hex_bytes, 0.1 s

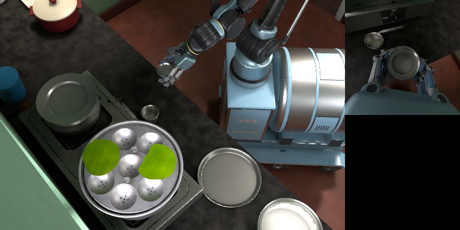R -55 1199 902, -62 78 -9, -14 0 99, 58. Camera 1317, -2 86 51, 100 2 0

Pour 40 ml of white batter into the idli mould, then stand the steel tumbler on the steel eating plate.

8B57CB7387D37FD837D4E
